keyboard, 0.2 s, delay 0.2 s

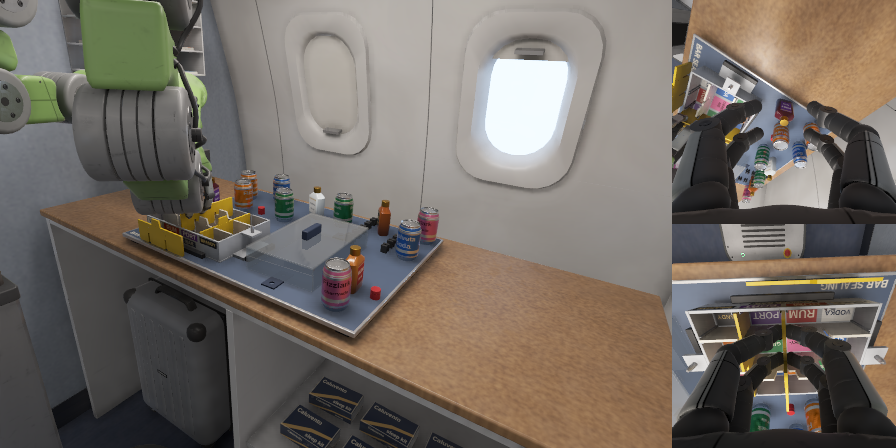R -313 330 848, -1 100 1, -84 -2 54, 0, tips 18 -6 145, 18 7 145, -18 8 146, -18 -6 146. L -437 214 1082, 18 98 1, -4 0 100, 49, tips 18 33 146, 18 -33 146, -18 -33 146, -18 33 146. Base. Camera 435, 2 38 93, 100 -5 0

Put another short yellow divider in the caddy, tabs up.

R> f10 index 1 1 1 middle 1 2 1
